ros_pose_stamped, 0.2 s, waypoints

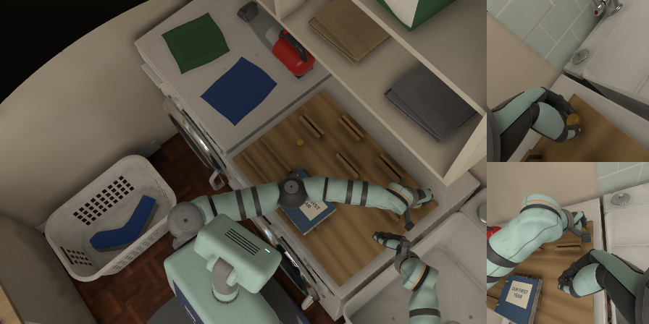R 494 -108 1010, -33 85 -41, 76 -1 -64, 0, tips 12 35 104, 18 42 105, 4 41 105. L 687 -98 882, 0 -1 -100, -98 18 0, 18, tips 13 -24 104, 20 -55 105, 6 -56 105. Base. Camera 144 -268 2485, 13 36 -92, 78 -61 -13
right_pose: {position: {x: 0.4940, y: -0.1077, z: 1.0103}, orientation: {x: -0.702, y: -0.459, z: -0.113, w: 0.533}}
right_gripper: {position: 0.0000}
right_thumb: {thumb_x: 0.0122, thumb_y: 0.0347, thumb_z: 0.1038}
right_index: {index_x: 0.0176, index_y: 0.0424, index_z: 0.1054}
right_middle: {middle_x: 0.0036, middle_y: 0.0407, middle_z: 0.1050}
left_pose: {position: {x: 0.6865, y: -0.0981, z: 0.8817}, orientation: {x: 0.640, y: -0.768, z: 0.001, w: 0.003}}
left_gripper: {position: 0.0183}
left_thumb: {thumb_x: 0.0132, thumb_y: -0.0242, thumb_z: 0.1040}
left_index: {index_x: 0.0195, index_y: -0.0547, index_z: 0.1049}
left_middle: {middle_x: 0.0056, middle_y: -0.0556, middle_z: 0.1051}
base: {forward: 0.0000, left: 0.0000, turn_left: 0.000}

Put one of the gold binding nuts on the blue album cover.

right_pose: {position: {x: 0.4934, y: -0.1072, z: 1.0105}, orientation: {x: -0.702, y: -0.458, z: -0.108, w: 0.535}}
right_thumb: {thumb_x: 0.0124, thumb_y: 0.0375, thumb_z: 0.1029}
right_index: {index_x: 0.0172, index_y: 0.0399, index_z: 0.1041}
right_middle: {middle_x: 0.0037, middle_y: 0.0400, middle_z: 0.1047}
left_pose: {position: {x: 0.6866, y: -0.0972, z: 0.8860}, orientation: {x: 0.640, y: -0.768, z: 0.002, w: 0.004}}
left_gripper: {position: 0.0036}
left_thumb: {thumb_x: 0.0132, thumb_y: -0.0354, thumb_z: 0.1010}
left_index: {index_x: 0.0188, index_y: -0.0491, index_z: 0.1033}
left_middle: {middle_x: 0.0055, middle_y: -0.0493, middle_z: 0.1030}
base: {forward: -0.0004, left: 0.0002, turn_left: 0.000}
